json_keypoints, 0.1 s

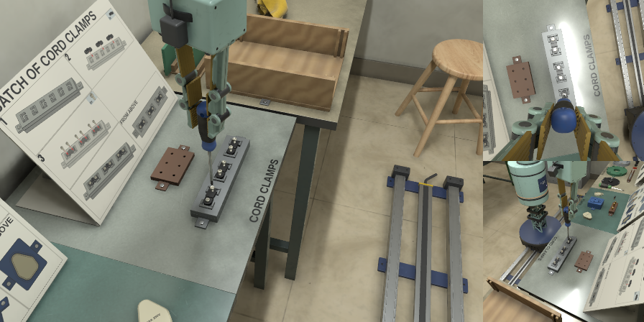R 629 -525 224, 0 0 -100, -94 33 0, 32. Camera 394 28 726, 21 -67 -71, -96 -29 0
{"arm": {"points": [628.6, -524.9, 343.6, 653.2, -533.6, 223.6, 604.2, -516.4, 223.5]}}

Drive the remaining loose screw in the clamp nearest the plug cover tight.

{"arm": {"points": [627.1, -523.6, 343.3, 637.3, -523.8, 223.3, 617.3, -523.8, 223.3]}}
